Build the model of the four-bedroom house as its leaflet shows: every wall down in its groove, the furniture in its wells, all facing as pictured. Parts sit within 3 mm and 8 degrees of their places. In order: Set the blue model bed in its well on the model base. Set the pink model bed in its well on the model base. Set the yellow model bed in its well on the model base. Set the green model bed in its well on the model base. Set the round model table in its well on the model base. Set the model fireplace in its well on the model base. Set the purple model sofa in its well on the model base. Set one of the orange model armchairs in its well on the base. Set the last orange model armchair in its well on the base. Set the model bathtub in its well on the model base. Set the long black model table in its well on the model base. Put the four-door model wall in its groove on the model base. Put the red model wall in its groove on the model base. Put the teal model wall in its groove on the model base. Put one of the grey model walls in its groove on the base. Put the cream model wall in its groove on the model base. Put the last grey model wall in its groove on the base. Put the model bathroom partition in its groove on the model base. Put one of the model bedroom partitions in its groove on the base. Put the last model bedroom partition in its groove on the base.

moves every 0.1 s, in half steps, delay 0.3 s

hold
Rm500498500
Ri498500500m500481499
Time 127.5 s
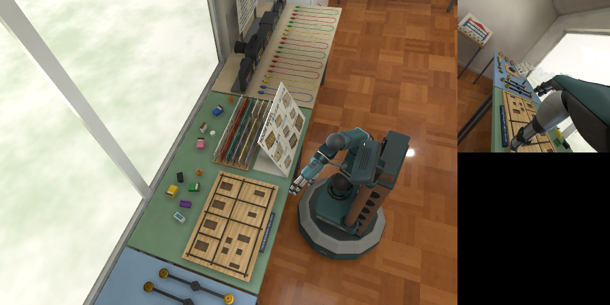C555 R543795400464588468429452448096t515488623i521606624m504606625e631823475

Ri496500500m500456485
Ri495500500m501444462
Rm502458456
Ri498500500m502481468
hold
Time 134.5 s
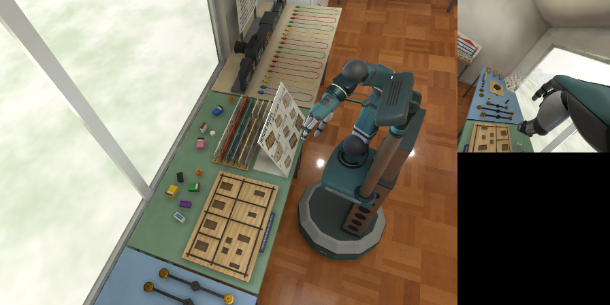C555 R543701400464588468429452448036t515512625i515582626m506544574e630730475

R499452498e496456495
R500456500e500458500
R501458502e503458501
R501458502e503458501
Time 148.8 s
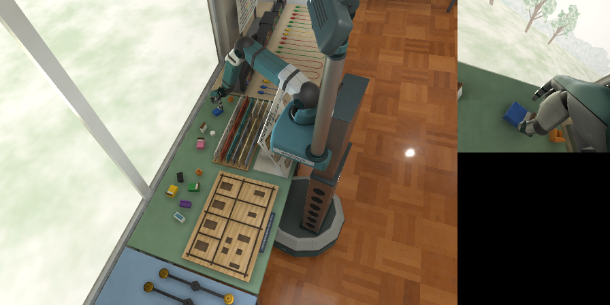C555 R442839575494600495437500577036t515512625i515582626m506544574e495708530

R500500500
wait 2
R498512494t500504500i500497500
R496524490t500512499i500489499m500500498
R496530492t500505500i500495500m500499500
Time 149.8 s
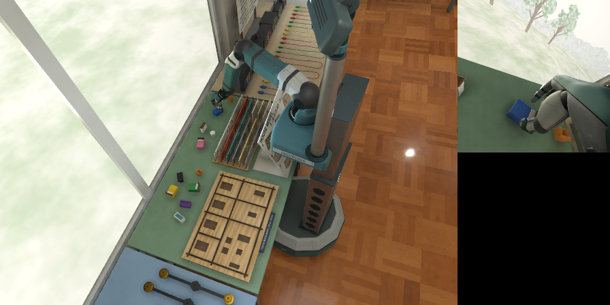C555 R442844574494600495436500577025t515520624i515574625m506544573e494712530

R500506500
Rt500499500i500501500
hold
Rt500507500i500495500
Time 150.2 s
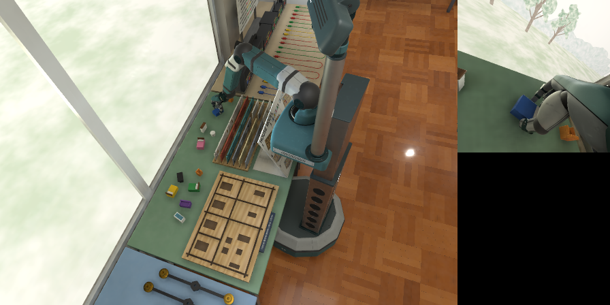C555 R442849574494600495436500577029t515517624i515578625m506544574e493717531

Rt500506500
hold
Rt500504500i500495500
Rt500504500i500495500
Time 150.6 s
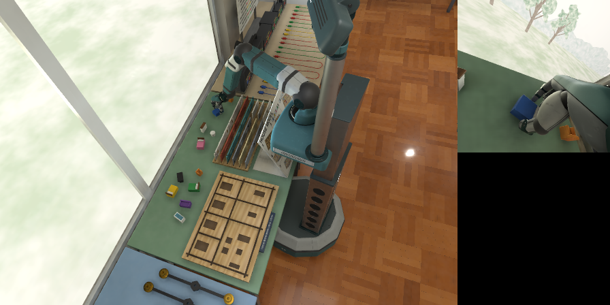C555 R442849574494600495436500577029t515516624i515578625m506544574e493717531

Rt500500499i500499500
Rt500503499i500497499m500500499
Rm500500497
Rt500505499i500495499
Rt500505500m500500497
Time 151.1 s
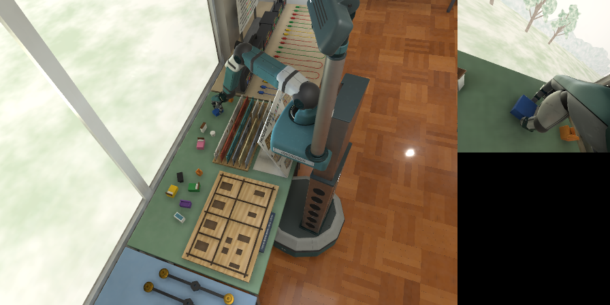C555 R442849574494600495436500577023t515521624i515574626m506544574e493717531

R500500500m500500497
hold
hold
hold
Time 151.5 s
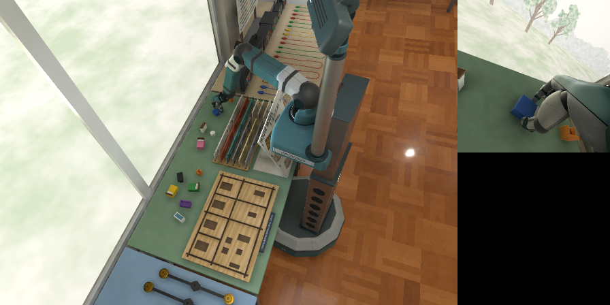C555 R442849574494600495436500577022t515521624i515573625m506544571e493717531

R500502500502498500500
R498502500506486494500
R498502498512474486500
R498502498516470486500
R498500496516470486500
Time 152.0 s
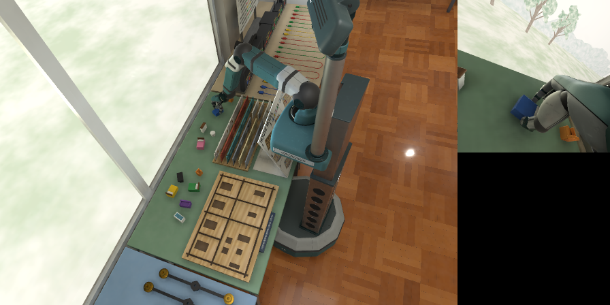C555 R442849574495600496435500576022t515522625i515573625m506544569e493717531

R498500496516470486500
R496502496518470488500
R496502496520470490500
R498502494520470490500
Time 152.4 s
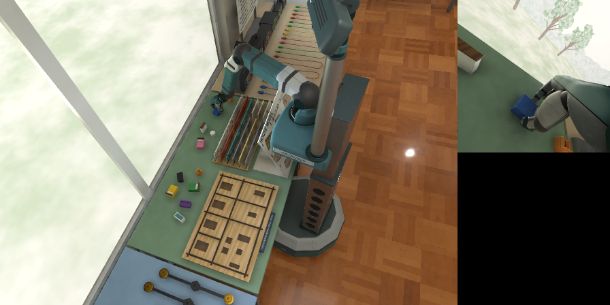C555 R442849574505600507420500560022t515522625i515573625m506544569e492717530

R500502494520472490500
R502502494520472490500
R500502496522472492500
R500502496522474494500
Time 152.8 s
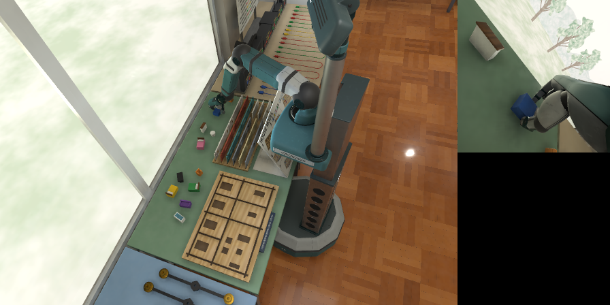C555 R441849574510597523409500541022t515522625i515573625m506544569e491717529

R500502496514484496500
hold
R500500500
hold
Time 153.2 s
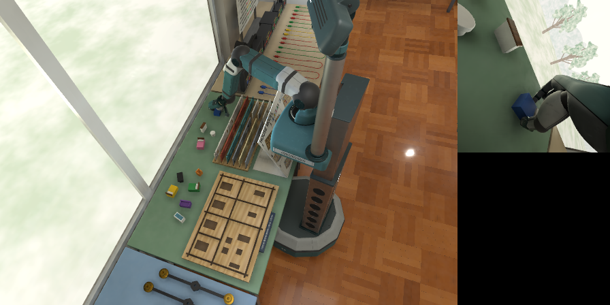C555 R442849574510591540403500523022t515522625i515573625m506544569e490718528

Rt500506499i501494500
Rt500512497i502488498m500500499
R500496500t501518495i503482496m500500498
R500476492t501519495i502481495m500500497
R498454480500496500500i502481495m500500497
R496446444500490500500m500500497
R496450408500486500500m500501498
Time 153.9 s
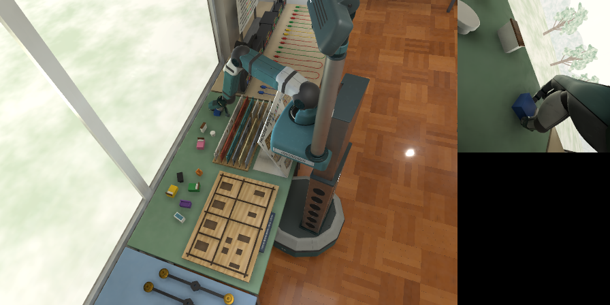C555 R442849574509591540402500522021t515523624i515572625m506544568e490717528

R494452384500482500500m500501498
R491454374500478500500
R491454368500476500500
R491456366500474500500
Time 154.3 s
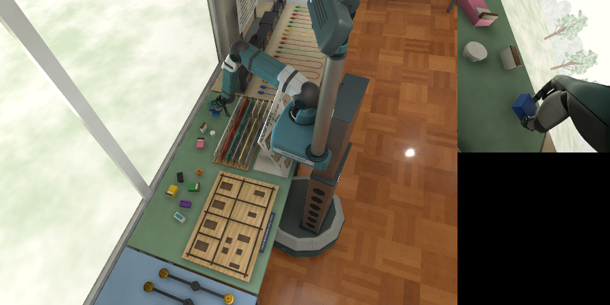C555 R441839562507591541401500516020t515523624i515572625m506544564e489706522

R491460366498474500500
R489464364498472500500
R489466362498470500500
R491468360498470498500
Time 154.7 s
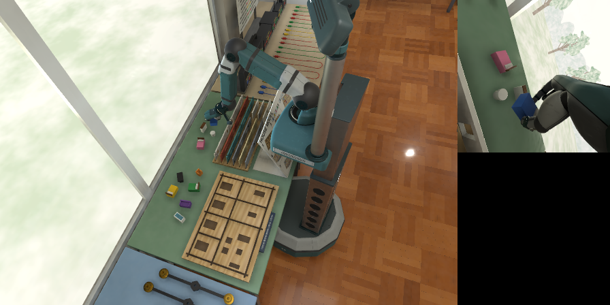C555 R439829535499591542400500498021t515523624i515572625m506545563e485694508

R491472360498468500500
R489474358500468500500
R489482358498466500500
R489488356498466500500
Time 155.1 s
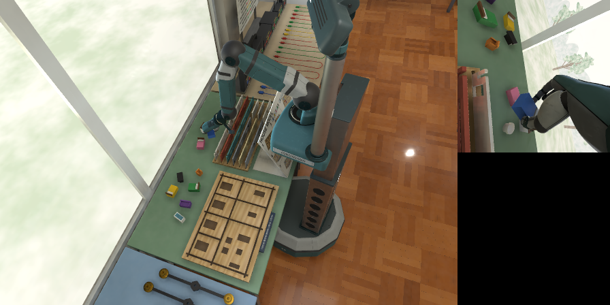C555 R437821507491591540403500478021t515523624i515572625m506545563e484685492

R489494356498466500500
R491496354498466500500
R491500354498468500500
R491506354498468500500
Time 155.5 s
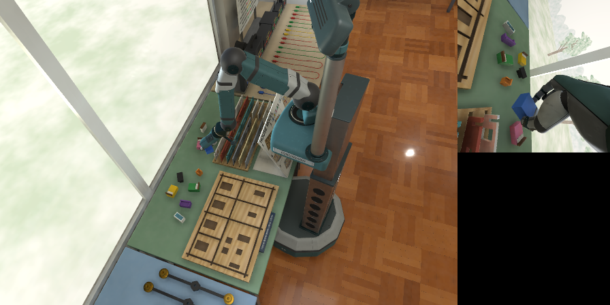C555 R434817479481591537411500455021t515523624i515572625m506545563e484681475

R491514354498470500500
R491518354498470500500
R493524356498472500500
R493526356498472500500
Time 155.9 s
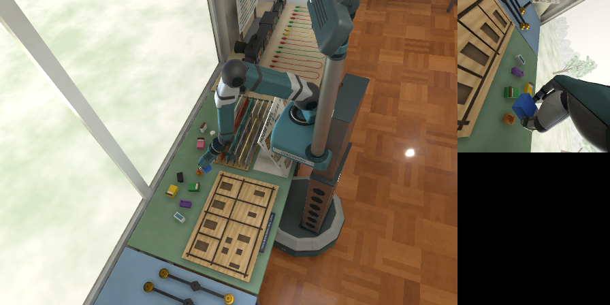C555 R432817449473591532424500435021t515523624i515572625m506545563e485682458

R493528358498474500500
R493532358498476500500
R493536360498478500500
R495540360500478500500
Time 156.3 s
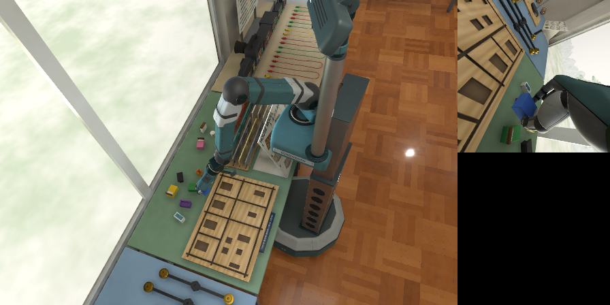C555 R429822420468591525439500421021t515523624i515572625m506545563e485688442

R495542362500480500500
R495540366498482500500
R496536380498484500500
R498532400498488500500
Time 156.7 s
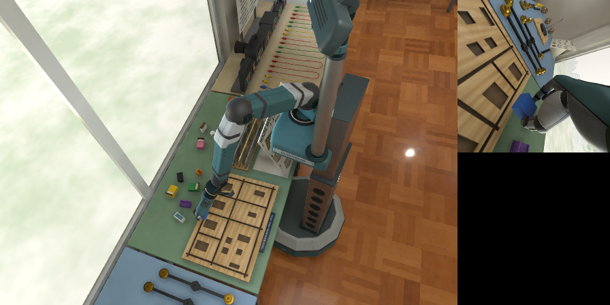C555 R427829392464591520453501412021t515523624i515572625m506545563e487699428

R500532434498492500500
R500530464
R500520484498498502500
hold
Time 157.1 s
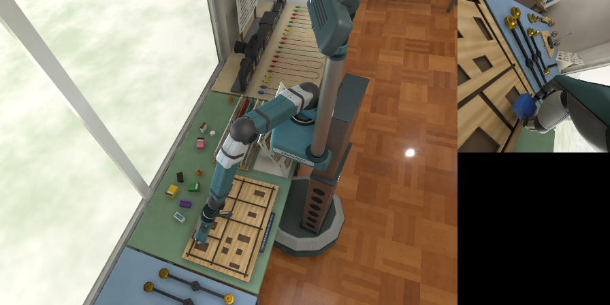C555 R425837367463592516463501407021t515523624i515572625m506545563e489713418

hold
hold
R502500500
hold
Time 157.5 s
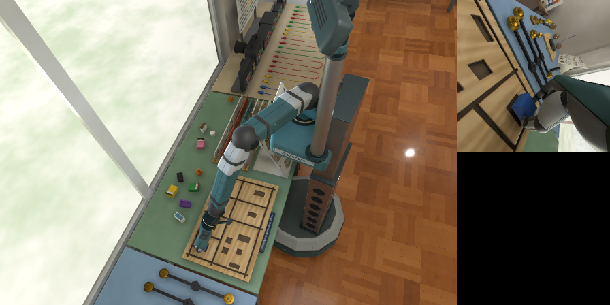C555 R425842362462591514465500406021t515523624i515572625m506545563e490719416

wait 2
R500502500504500496500
R498504502508498494500
R498506502508498494500
R498506502506498494500
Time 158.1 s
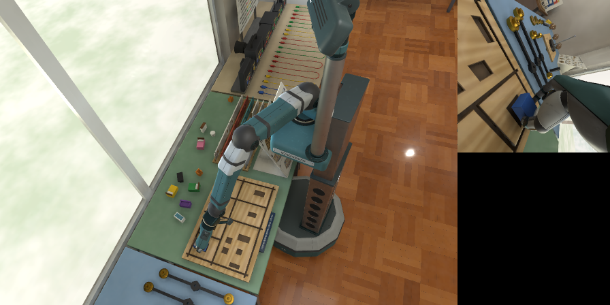C555 R425842362462591514465500406021t515523624i515572625m506545563e490719416

R500504500
R500504500
R500506500500500500500
R500506500
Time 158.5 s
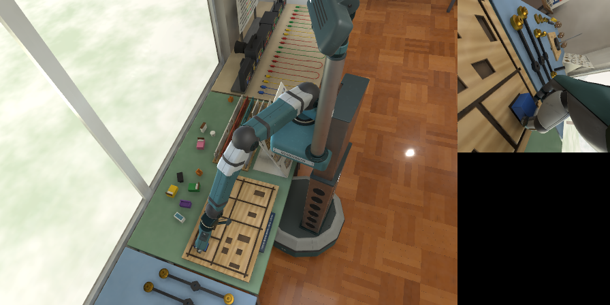C555 R425843363466592519466506406021t515523624i515572625m506545563e489721416

R502502498
R502502496500498500500
R502502496
R504500498498498502500
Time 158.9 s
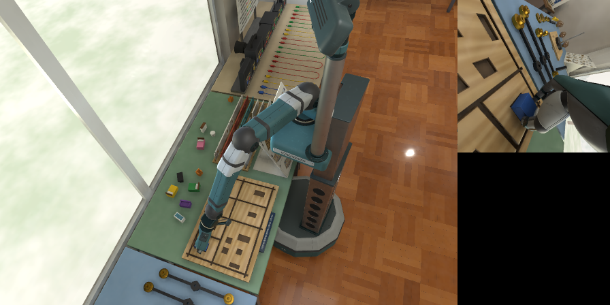C555 R425844363466592519466507406021t515523624i515572625m506545563e489722416

R504502500496500504500
R504504500494500506500
R504508502494500508500
R502508504494500508500
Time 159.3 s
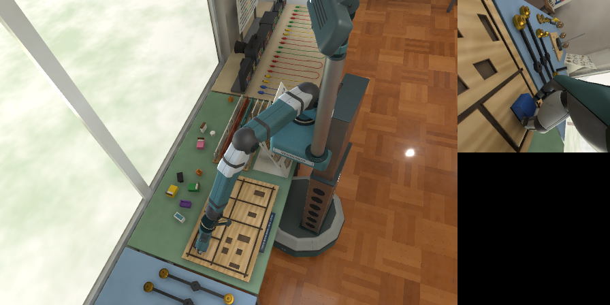C555 R426844362465592518467507406021t515523624i515572625m506545563e490722416

R500508504496500506500
R500506502
R500502502
Rt503519496
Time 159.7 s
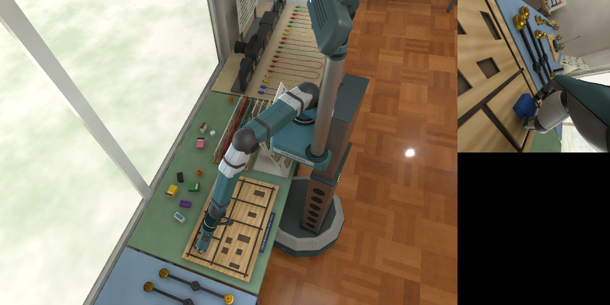C555 R426846362461591514467501406021t514523624i515572625m506545563e489723416

hold
hold
Rt501510498i501491498
R500500500t499500500i500499500
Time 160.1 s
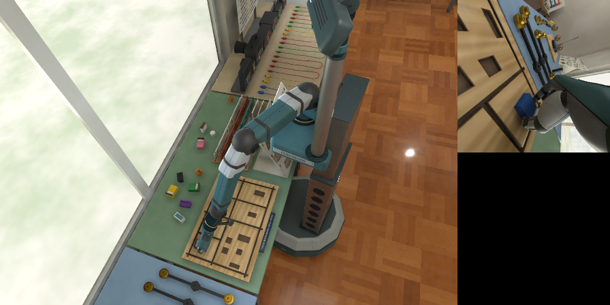C555 R426846363460590514467499406021t515523624i515572625m506545563e489723416

Rt500498500i500502500
Rt500496500i500504500
Rt500496500i500504500
hold
Rt500497500m500499504
Rm500498507
R500484500t501494500i501505500m500498508
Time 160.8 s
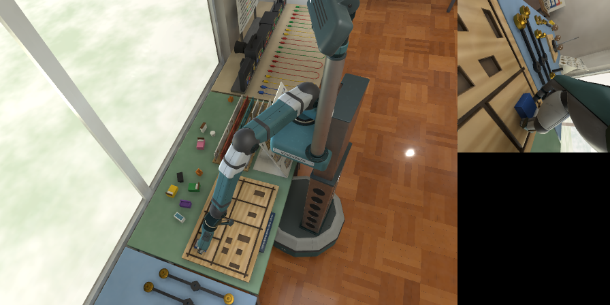C555 R426846363460590514467500406027t515519624i515576625m506545563e489723416

R500460500m500500506
R500444512498502500500m500501504
R498440534498508498500m500501503
R494454566498514496500
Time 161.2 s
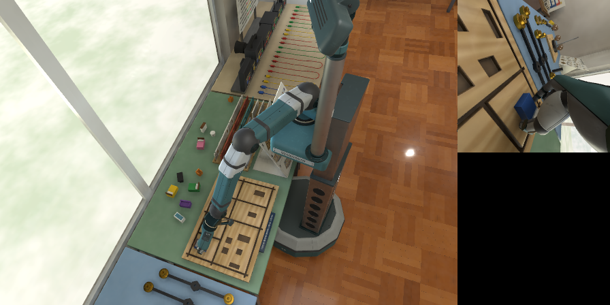C555 R426845362460590514467500406030t515515624i515578625m506543569e489722416

R490478600498520494500
R489496624496526494500
R487504634496530492500
R489506640496532492500
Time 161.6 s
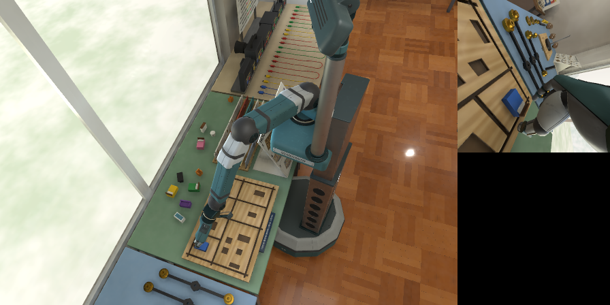C555 R425834370461591514462499407036t515512624i516582625m506544574e489710419

R487506642496532494500
R487506642496534494500
R487506640496534494500
R487508642494536494500
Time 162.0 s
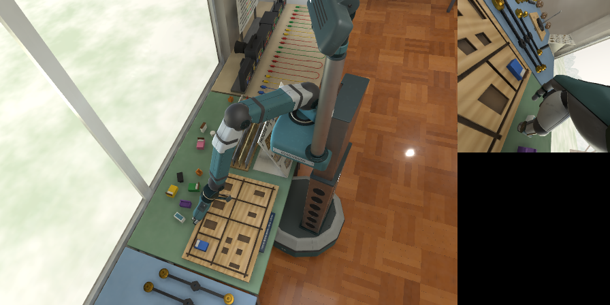C555 R424834397470593519443498418037t515511624i516582625m506544574e484703431

R487508640494536494500
R487506642494538494500
R487506644494538496500
R487506644494538496500
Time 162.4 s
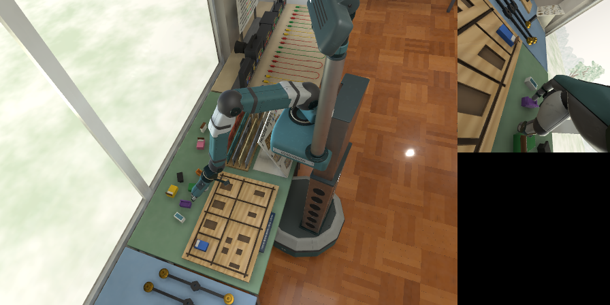C555 R422836426479595521424498435037t515511624i516582625m506544574e478701445

R489506642494538496500
R489506642494538496500
R489506644494538496500
R489506644494538498500
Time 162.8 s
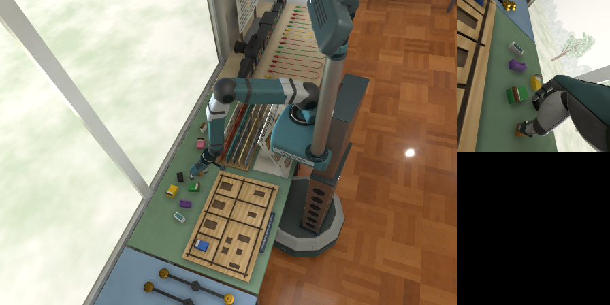C555 R420837455488597521409498459037t515511624i516582625m506544574e474700462

R491506644494538498500
R491506634494534498500
R492504616496528498500
R494502592496522500500
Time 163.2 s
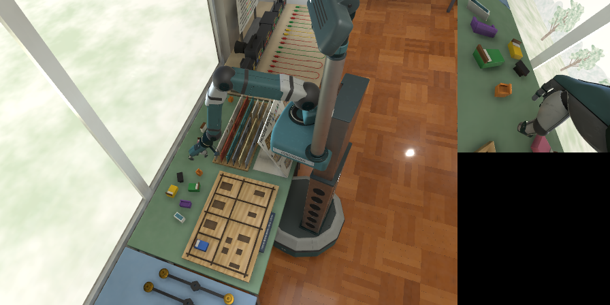C555 R418838484497598518401499486037t515511624i516582625m506544574e473702480

R498502566498516500500
R500502540500510500500
R500500518500504500500
R500500506
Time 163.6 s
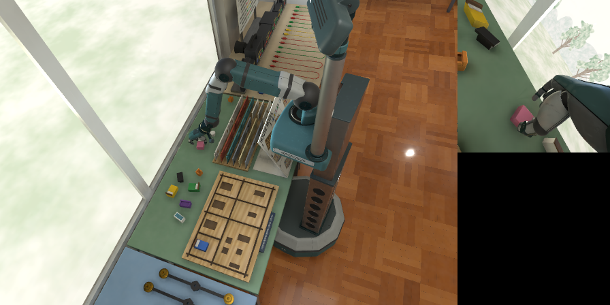C555 R417839507501599514400500508037t515511624i516582625m506544574e475704493

hold
hold
hold
R500520502t500503500i500497500
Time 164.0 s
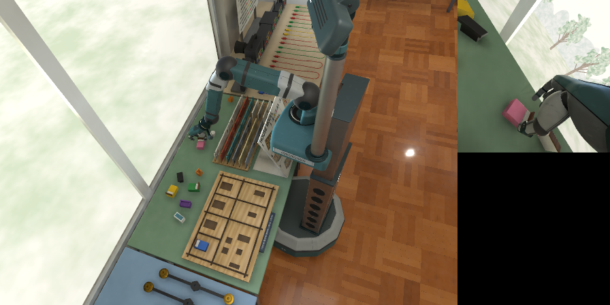C555 R417840512502599513401500512037t515511624i516582625m506544574e475705496

R502540502502498500500t500513499i500488499m500500498
R502544500t500505500i500496500m499500500
R500534500t501514498i501487498m500500498
R502518500t500496500i500504500m500500501
R502506500
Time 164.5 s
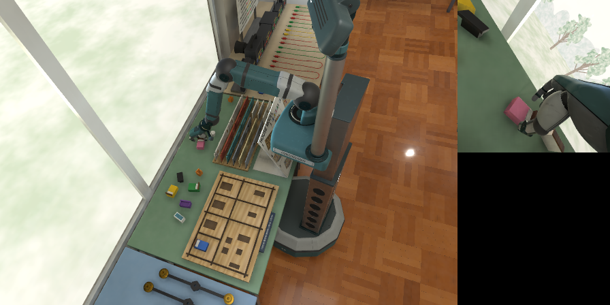C555 R417844513502599514401501512031t515515624i516578625m506544574e474709497

R500502500t499493501i499506501
Rt500497501
Rt500505500i500496500
Ri500495500
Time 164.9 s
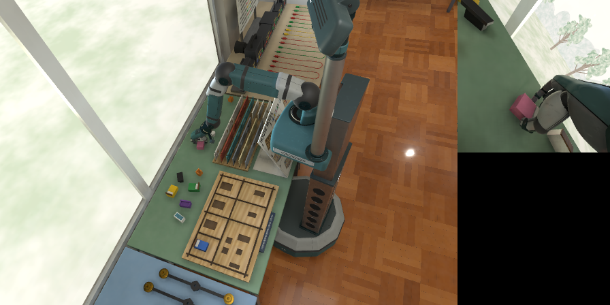C555 R417849513502599514401500511027t515518624i516576625m506544573e474713497

Rt500506500i500495500
Rt500505500i500496500
Ri500495500
Rt500501500i500498500
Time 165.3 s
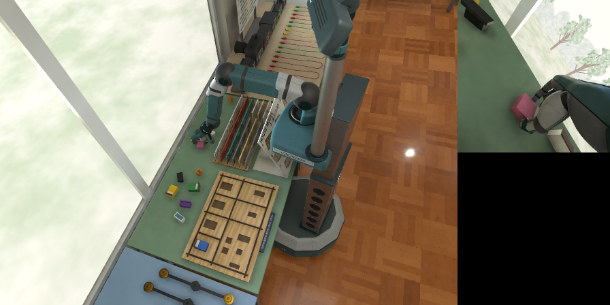C555 R417849513502599514401500511026t515519624i515575625m506544574e473713497

Rt500503499i500496499m500500498
Rm500500497
Rt500505499i500495499m500500497
Rm500500497
Rm500500497
hold
R500500500
R500502500
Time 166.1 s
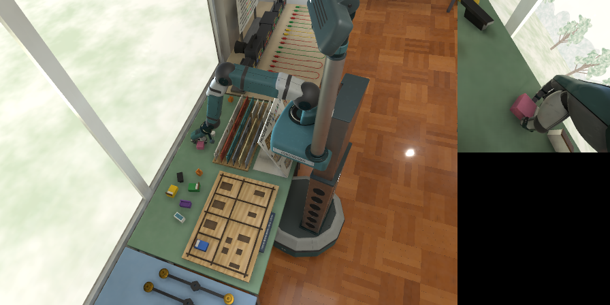C555 R417849513502599514401500511022t515521624i515573625m506544571e473713497

R500502498508488500500
R500502496516478500500
R502502496520474500500
R502502496522472500500
R502502496522472502500
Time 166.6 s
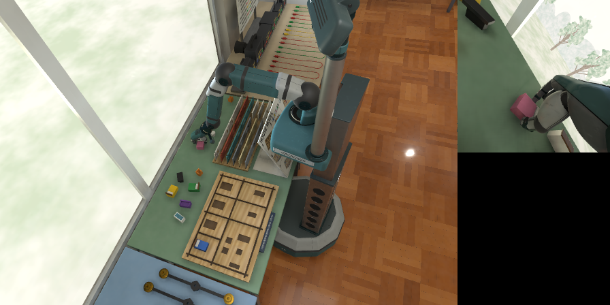C555 R417849513501599517400500508022t515521624i515573625m506544568e473713497

R502502494522474504500
R504502494522474504500
R504502496524476504500
R504502498524476506500
